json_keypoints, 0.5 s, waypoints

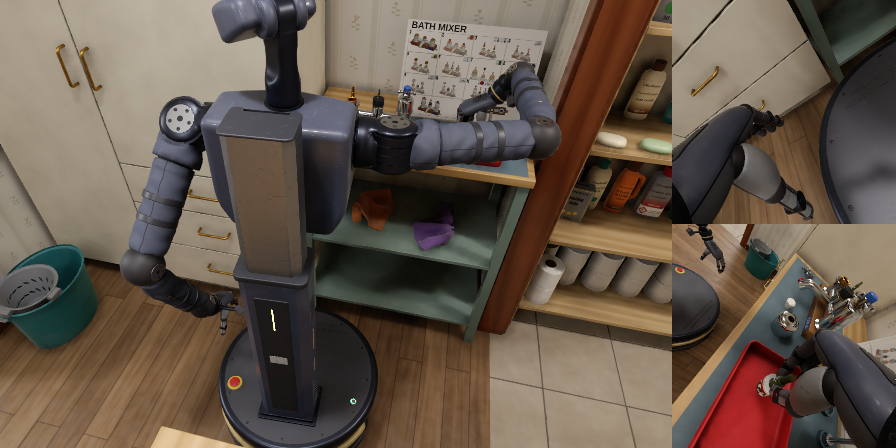R 469 -438 925, 0 0 -100, 6 100 0, 3, tips 16 34 124, 16 58 125, 7 44 65, -10 42 57, -21 41 53. L 68 242 409, 0 0 -100, -100 0 0, 96, tips 15 12 123, 21 -106 124, 4 -106 125, -13 -107 122, -28 -104 102. Base. Camera -770 -228 1673, 72 10 -68, 16 -99 1
{"right": {"points": [469.5, -438.0, 1044.8, 468.5, -449.2, 924.8, 469.9, -426.6, 924.8], "thumb": [16.0, 33.6, 124.0], "index": [16.3, 58.4, 124.8], "middle": [6.6, 44.1, 64.5], "ring": [-9.7, 42.3, 57.3], "little": [-21.5, 40.8, 52.7]}, "left": {"points": [68.4, 241.9, 528.6, 10.3, 241.9, 408.6, 126.3, 241.8, 408.6], "thumb": [15.0, 12.0, 123.1], "index": [21.1, -105.7, 124.2], "middle": [4.0, -106.2, 125.3], "ring": [-12.5, -106.9, 121.5], "little": [-28.1, -104.4, 102.2]}, "base": [0.0, 0.0, 0.000]}

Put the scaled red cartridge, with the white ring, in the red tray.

{"right": {"points": [469.4, -438.3, 1033.8, 468.7, -448.1, 913.8, 470.0, -428.2, 913.8], "thumb": [16.8, 40.1, 122.2], "index": [17.0, 52.0, 123.0], "middle": [6.5, 44.1, 64.4], "ring": [-9.7, 42.5, 57.0], "little": [-21.2, 40.8, 52.7]}, "left": {"points": [68.3, 241.9, 528.5, 10.3, 242.0, 408.5, 126.3, 241.9, 408.6]}}
